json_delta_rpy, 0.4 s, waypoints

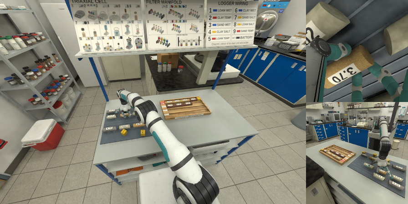R 714 299 893, -5 0 -100, -100 0 5, 38, tips 0 -28 147, 112 -37 130, 15 21 146, -15 21 147, -111 -36 131. Base. Camera 25 173 1663, 72 -14 -68, -18 -98 0

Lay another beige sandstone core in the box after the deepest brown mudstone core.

{"arm": {"position": {"x": 0.3, "y": 0.7, "z": -0.4}, "grip": 0.12, "thumb": {"thumb_x": 0.0, "thumb_y": 25.0, "thumb_z": -14.0}, "index": {"index_x": -10.3, "index_y": 3.4, "index_z": 8.6}, "middle": {"middle_x": -13.0, "middle_y": -19.0, "middle_z": -11.0}, "ring": {"ring_x": 12.0, "ring_y": -17.0, "ring_z": -11.0}, "little": {"little_x": 8.6, "little_y": 2.9, "little_z": 7.8}}, "base": {"forward": -0.1, "left": -0.1, "turn_left": 0.0}}
